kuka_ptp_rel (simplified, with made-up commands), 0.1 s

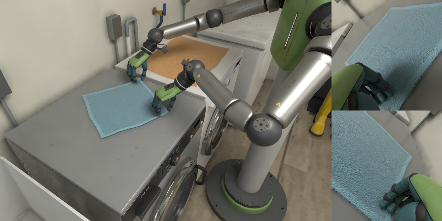R joints 62 18 -69 58 68 -45 -10, 705 -47 17, 5 5 -100, 73 68 7, 24, tips 15 23 125, 21 62 126, 4 62 125, -12 62 122, -27 65 109. L joints 41 37 -60 106 16 -81 69, 558 161 16, 6 1 -100, -98 -20 -6, 25, tips 14 -23 124, 21 -64 125, 4 -63 125, -12 -62 122, -28 -65 109. Camera 485 905 634, 6 -76 -65, -100 -9 1

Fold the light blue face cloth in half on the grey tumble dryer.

R: PTP_REL {A1 0.02, A2 -0.06, A3 -0.01, A4 -0.03, A5 -0.04, A6 0.00, A7 0.05}
R: GRIP(12.1)
R: SET_index({index_x 0.0, index_y -1.6, index_z 0.0})
R: SET_middle({middle_x 0.0, middle_y -1.6, middle_z 0.0})
R: SET_ring({ring_x 0.0, ring_y -1.6, ring_z 0.0})
R: SET_little({little_x 0.0, little_y -1.7, little_z 0.0})
L: GRIP(15.2)
L: SET_index({index_x 0.0, index_y 1.4, index_z 0.0})
L: SET_middle({middle_x 0.0, middle_y 1.4, middle_z 0.0})
L: SET_ring({ring_x 0.0, ring_y 1.6, ring_z 0.0})
L: SET_little({little_x 0.0, little_y 1.7, little_z 0.0})
